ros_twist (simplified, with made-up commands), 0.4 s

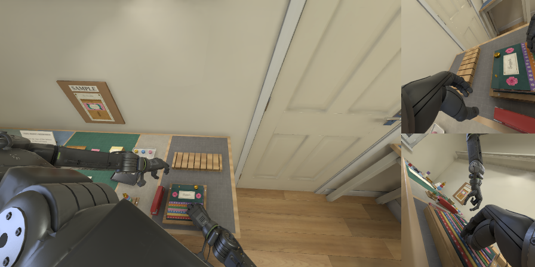R 271 205 39, 17 63 -76, 20 73 65, 0, tips 7 36 101, 17 35 102, 3 43 107, -11 40 102, -23 40 92. L 322 392 91, 0 -1 -100, -96 29 -1, 30, tips 12 -18 105, 20 -61 105, 5 -60 106, -8 -34 55, -18 -33 50. Base. Head 33 46. Camera 119 46 739, 58 38 -72, 54 -84 0

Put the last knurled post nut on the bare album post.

right_twist: {linear: {x: -0.001, y: 0.000, z: 0.000}, angular: {x: 0.00, y: 0.00, z: 0.00}}
right_gripper: {position: 0.000}
right_thumb: {thumb_x: 0.000, thumb_y: 0.007, thumb_z: -0.002}
right_index: {index_x: 0.000, index_y: -0.004, index_z: -0.001}
right_middle: {middle_x: 0.001, middle_y: -0.002, middle_z: 0.000}
right_ring: {ring_x: 0.000, ring_y: 0.000, ring_z: 0.000}
right_little: {little_x: 0.000, little_y: 0.000, little_z: 0.000}
left_twist: {linear: {x: -0.089, y: 0.254, z: -0.002}, angular: {x: 0.01, y: 0.00, z: 0.92}}
left_gripper: {position: 0.030}
left_thumb: {thumb_x: 0.000, thumb_y: 0.000, thumb_z: 0.000}
left_index: {index_x: 0.000, index_y: 0.000, index_z: 0.000}
left_middle: {middle_x: 0.000, middle_y: 0.000, middle_z: 0.000}
left_ring: {ring_x: 0.000, ring_y: 0.000, ring_z: 0.000}
left_little: {little_x: 0.000, little_y: 0.000, little_z: 0.000}
cmd_vel: {linear: {x: 0.000, y: 0.000}, angular: {z: 0.000}}
head: {pan: 0.00, tilt: 0.00}
